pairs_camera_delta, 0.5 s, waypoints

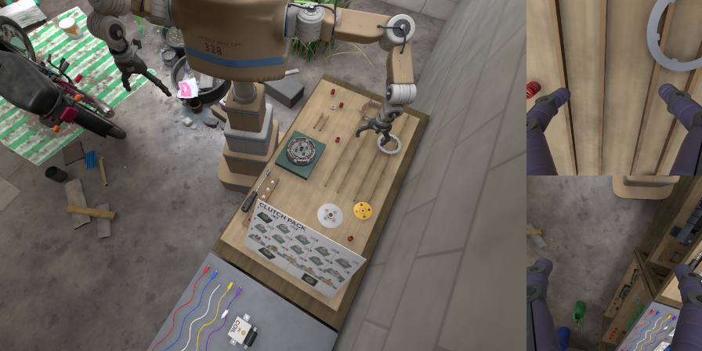R -397 -292 884, 4 39 92, 98 16 -11, 126, tips 0 -74 146, 0 74 147. L 487 -164 1170, 3 38 92, 91 37 -18, 95, tips 0 56 146, 0 -55 146. Base. Camera 1961, -4 -39 -92

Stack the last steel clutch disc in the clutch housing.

R: position x=+0 y=+0 z=+0 rotation rx=+0.1 ry=+0.0 rz=+0.0 | L: position x=+113 y=-3 z=+24 rotation rx=-0.9 ry=-3.9 rz=-9.9 grip=-1 thumb thumb_x=+0 thumb_y=+0 thumb_z=+0 index index_x=+0 index_y=+0 index_z=+0 | base forward=+0 left=+0 turn_left=+0.0
